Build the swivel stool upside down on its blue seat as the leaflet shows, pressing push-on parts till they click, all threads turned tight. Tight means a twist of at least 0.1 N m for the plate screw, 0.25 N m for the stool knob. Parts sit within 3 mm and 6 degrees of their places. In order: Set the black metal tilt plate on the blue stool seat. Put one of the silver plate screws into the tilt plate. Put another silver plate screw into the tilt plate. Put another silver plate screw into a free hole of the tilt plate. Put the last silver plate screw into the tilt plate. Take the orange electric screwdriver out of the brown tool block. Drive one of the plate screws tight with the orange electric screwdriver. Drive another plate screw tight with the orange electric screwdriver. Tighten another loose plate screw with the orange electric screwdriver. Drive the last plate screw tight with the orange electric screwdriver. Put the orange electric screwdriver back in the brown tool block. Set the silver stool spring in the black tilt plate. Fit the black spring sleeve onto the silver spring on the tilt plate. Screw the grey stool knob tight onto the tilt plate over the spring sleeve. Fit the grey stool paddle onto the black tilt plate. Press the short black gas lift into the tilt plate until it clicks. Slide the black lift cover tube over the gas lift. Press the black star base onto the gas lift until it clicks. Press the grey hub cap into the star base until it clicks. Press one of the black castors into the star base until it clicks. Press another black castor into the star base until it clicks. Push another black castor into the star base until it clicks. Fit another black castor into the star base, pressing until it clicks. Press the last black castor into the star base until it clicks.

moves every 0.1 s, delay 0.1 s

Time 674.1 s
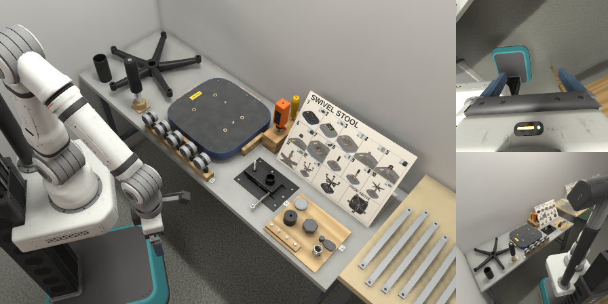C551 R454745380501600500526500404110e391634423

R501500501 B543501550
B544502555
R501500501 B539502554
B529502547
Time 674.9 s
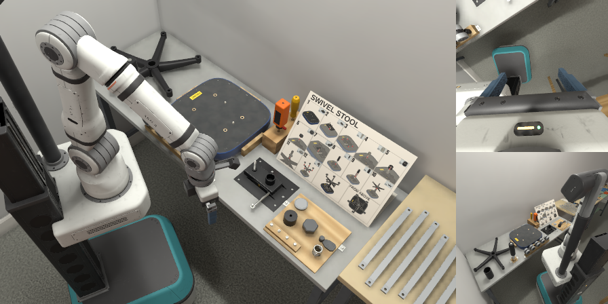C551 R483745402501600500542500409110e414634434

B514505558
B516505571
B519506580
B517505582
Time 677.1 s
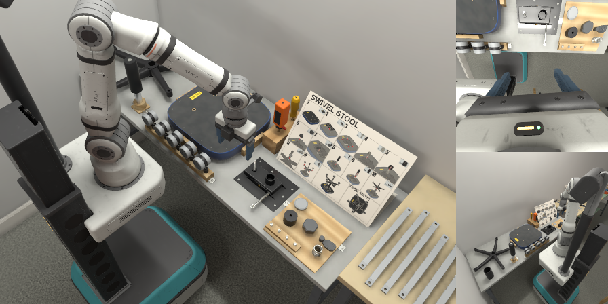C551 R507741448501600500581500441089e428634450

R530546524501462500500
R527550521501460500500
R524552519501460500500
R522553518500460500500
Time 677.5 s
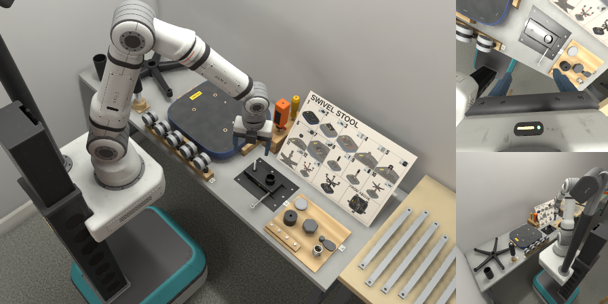C551 R521761459500600500600501495088e454643454

R522554518500460499500
R522554517501461499500
R520555516501465499500
R517554513500470500500
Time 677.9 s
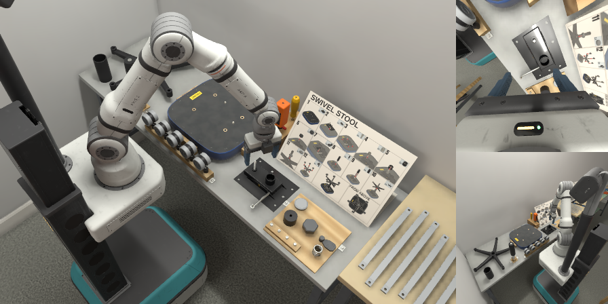C551 R529779465499600500591500542088e468651458

R511545509500478499500
R506532505500486499500
R502520502501493499500
R501512500
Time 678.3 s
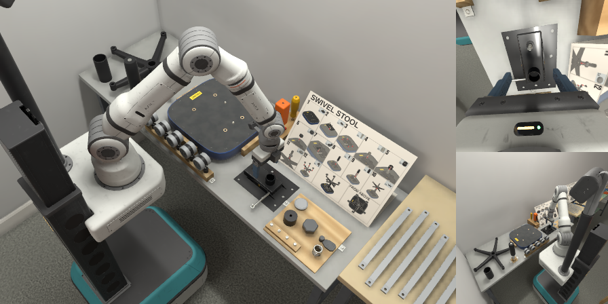C551 R534798469499600500573501569088e482663462

R501506500500499500500
hold
R500500500
hold
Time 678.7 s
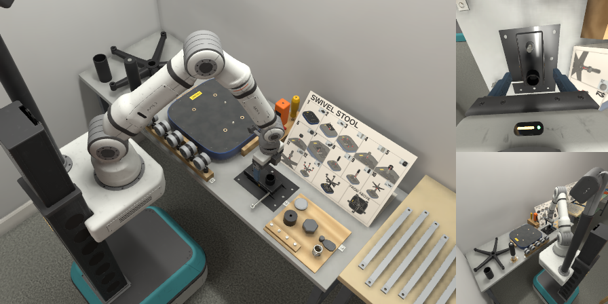C551 R534801469500600500570500571088e484666462

hold
hold
R500508499
R500517499
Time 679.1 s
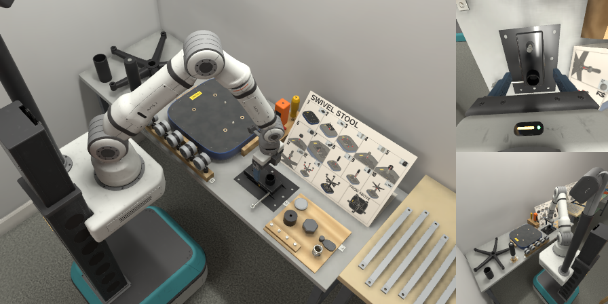C551 R534801469500600500570500571088e484666462

R500528499
R500533500
R499530500
R500521500
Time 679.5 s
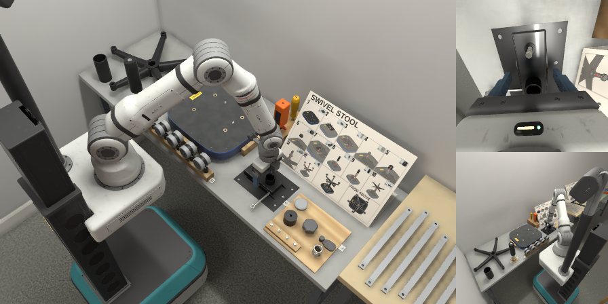C551 R534814469499600500571501571088e491674463

R500510500
hold
hold
R500499500500500500460
R500500500500500500460
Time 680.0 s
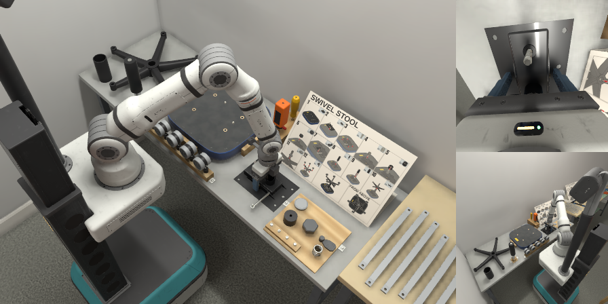C551 R534817469500600500571500571088e492676463

R500500500500500500460
R500500500500500500460
R500499500500500500460
R499500499500500500460
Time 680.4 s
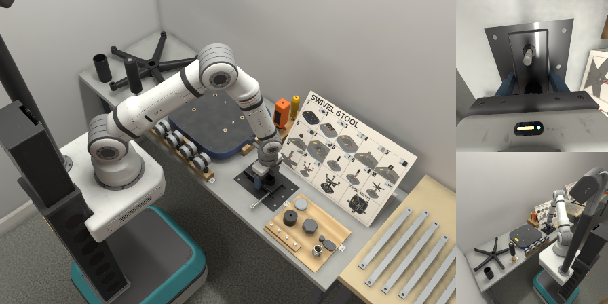C551 R534817469500600500571500571066e492676463

R499500499500500500490
R499500499500500500490
R500500499500500500490
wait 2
R500500500
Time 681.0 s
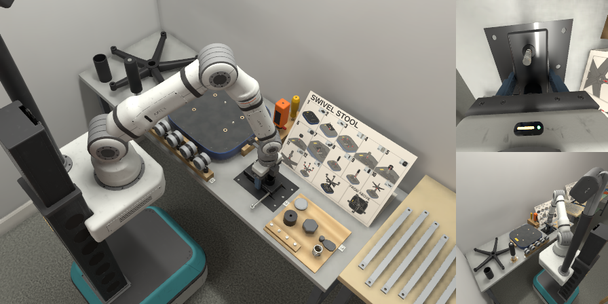C551 R534817469500600500571500571066e492676463

hold
hold
R500489500
R498477503
R490461512
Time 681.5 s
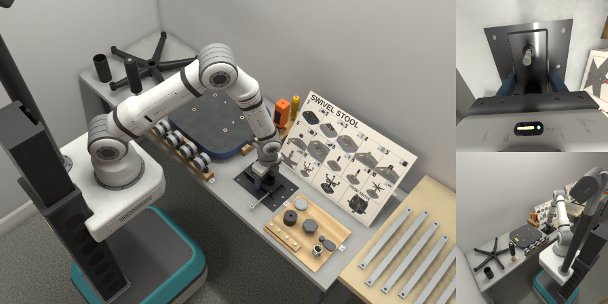C551 R534816469499600500571501571066e492676463

R480450522
R470451532
R464458540
R458467544
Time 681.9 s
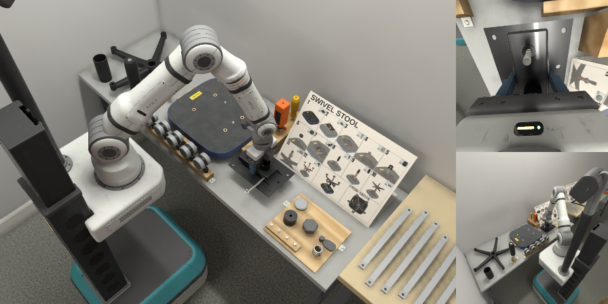C551 R527800477500600500571500571066e480662467

R458470546
R457473547
R457474548
R456476548
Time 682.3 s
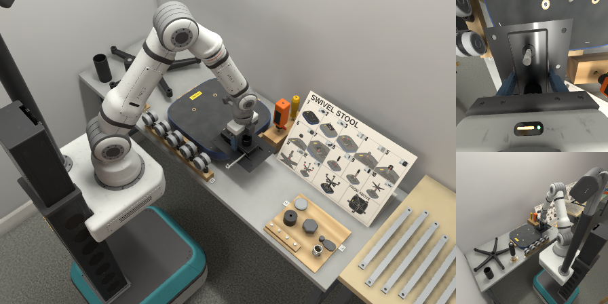C551 R511788495500600500571500571066e465652475

R456478549
R455484549
R454491549
R456501545
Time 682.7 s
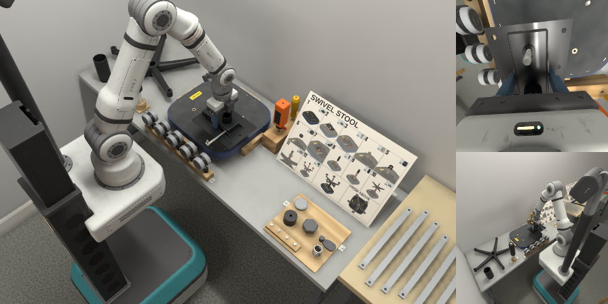C551 R490781517500600500571500571066e448646484

R460509539
R471515527
R483516516
R494513506
